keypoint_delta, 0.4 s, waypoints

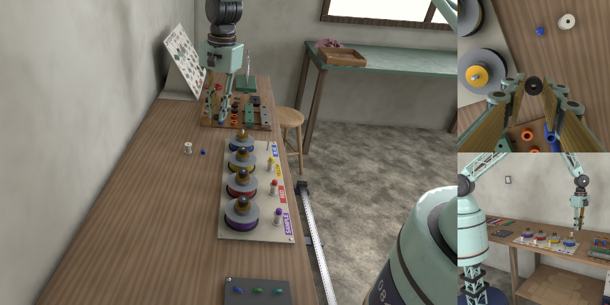R -10 482 993, -1 100 1, -88 -2 48, 27. Base. Camera 610, 3 55 84, 100 -6 0

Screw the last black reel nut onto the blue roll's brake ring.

R571488471499500522504501471 B500500500
